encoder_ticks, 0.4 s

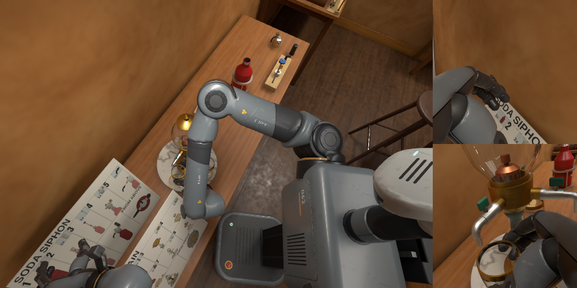R joints 99 36 -121 112 -119 96 40, 467 -192 156, 72 -14 -68, -20 -98 -1, 46, tips 17 15 124, 26 78 125, 6 77 125, -13 42 57. L joints 42 44 -19 106 -153 75 -79, 679 117 371, 54 -54 -64, -70 -71 0, 66, tips 17 -5 124, 27 -88 125, 6 -88 124, -13 -40 67. Torso joints 728. Base. Camera 385 84 1012, -5 -44 -90, -99 -10 10
3173,2463,675,3327,696,3139,2502,46,17,15,124,26,78,125,6,77,125,-13,42,57,2528,2550,1830,3250,302,2907,1145,66,17,-5,124,27,-88,125,6,-88,124,-13,-40,67,728,0,0,2048

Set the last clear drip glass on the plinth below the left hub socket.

3147,2443,642,3292,626,3115,2511,31,18,29,122,25,70,124,6,70,123,-13,41,57,2527,2551,1830,3251,302,2906,1145,66,17,-5,124,28,-87,125,6,-88,125,-13,-40,67,728,0,0,2048
